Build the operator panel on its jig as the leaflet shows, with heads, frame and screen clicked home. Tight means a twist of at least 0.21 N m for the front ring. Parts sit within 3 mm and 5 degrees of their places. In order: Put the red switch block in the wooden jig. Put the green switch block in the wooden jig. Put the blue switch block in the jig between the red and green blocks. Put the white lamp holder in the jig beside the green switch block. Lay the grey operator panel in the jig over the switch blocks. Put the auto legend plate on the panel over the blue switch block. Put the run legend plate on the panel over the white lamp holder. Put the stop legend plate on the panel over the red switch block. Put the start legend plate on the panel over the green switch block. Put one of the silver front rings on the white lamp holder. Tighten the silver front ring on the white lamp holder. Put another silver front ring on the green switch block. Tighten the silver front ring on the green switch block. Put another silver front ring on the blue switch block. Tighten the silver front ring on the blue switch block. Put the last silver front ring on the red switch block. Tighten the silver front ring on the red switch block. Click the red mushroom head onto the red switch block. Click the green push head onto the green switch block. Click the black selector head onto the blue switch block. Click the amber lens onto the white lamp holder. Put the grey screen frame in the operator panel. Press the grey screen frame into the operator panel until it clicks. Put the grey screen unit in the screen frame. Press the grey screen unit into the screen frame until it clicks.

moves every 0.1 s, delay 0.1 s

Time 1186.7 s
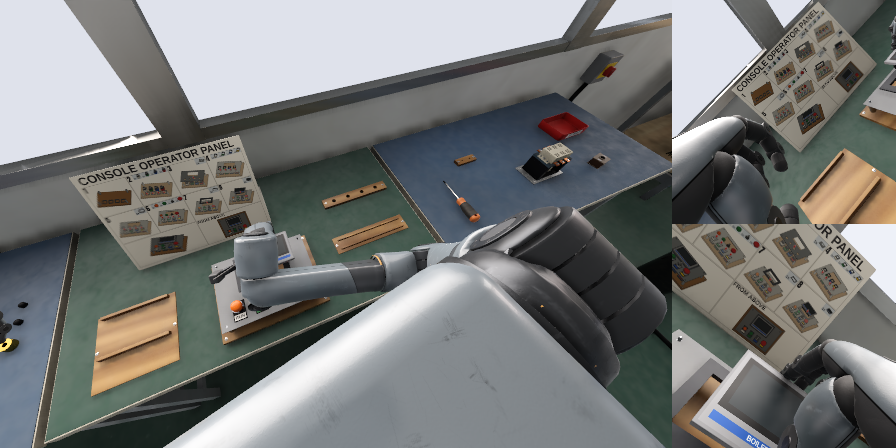C558 R450645320501600502463498593087t517495624i528599626m506597624r483598621e548615297 L366606258500600500513500401019t518479608i526430609m506456575r487460567e402512164 E467557

R492517498
R499511500
R501504500500499500500
hold
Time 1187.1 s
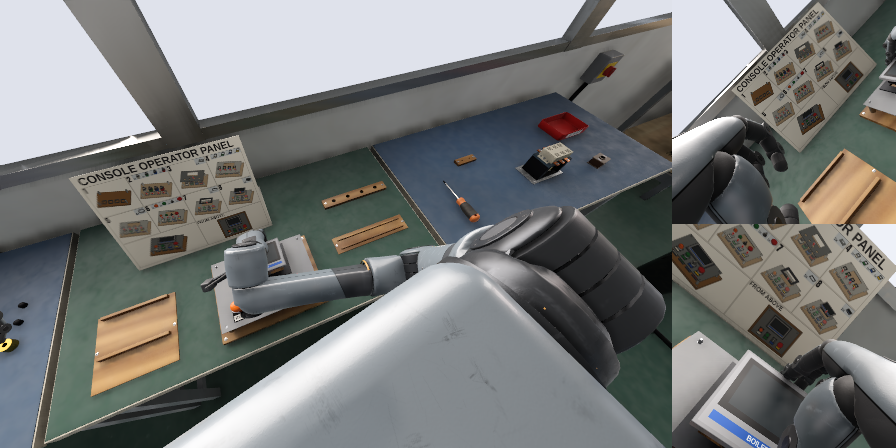C558 R443652319500600502462498593087t517495624i528599626m506597624r483598621e543616296 L366606258500600500513500401019t518479608i526430609m506456575r487460567e402512164 E467557

hold
R501500499499500502500
R501501498498500503500
R502502498
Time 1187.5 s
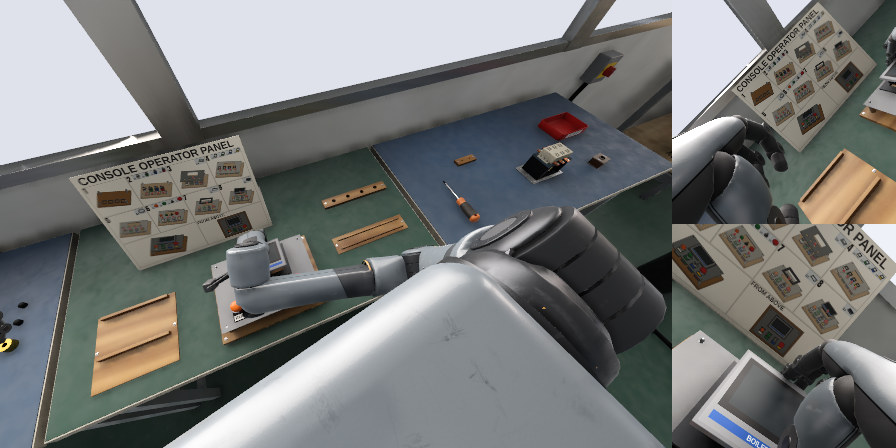C558 R443652318499600501462499592087t517495624i528599626m506597624r483598621e544616296 L366606258500600501513501401019t518479608i526430609m506456575r487460567e402512164 E467557

R502502499
R501503500
R500503500
R500503500
